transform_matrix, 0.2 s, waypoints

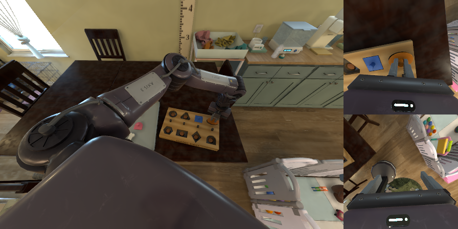R 431 -409 301, 0 0 -100, 0 -100 0, 110. L 584 42 63, 0 0 -100, 8 -100 0, 14. Base. Head 35 55. Camera 116 39 674, 47 33 -82, 57 -82 0
right matrix: 1.000 0.000 -0.002 0.431 0.000 -1.000 0.001 -0.409 -0.002 -0.001 -1.000 0.301; gripper: 0.110
left matrix: 0.997 0.077 0.004 0.584 0.077 -0.997 0.000 0.042 0.004 0.000 -1.000 0.063; gripper: 0.014
base: 0.000 0.000 0.000
head: 0.605 0.960

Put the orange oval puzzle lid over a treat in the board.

right matrix: 1.000 0.000 -0.001 0.431 0.000 -1.000 0.001 -0.410 -0.001 -0.001 -1.000 0.300
left matrix: 0.997 0.073 0.003 0.584 0.073 -0.997 0.002 0.041 0.003 -0.002 -1.000 0.064; gripper: 0.011
head: 0.603 0.960
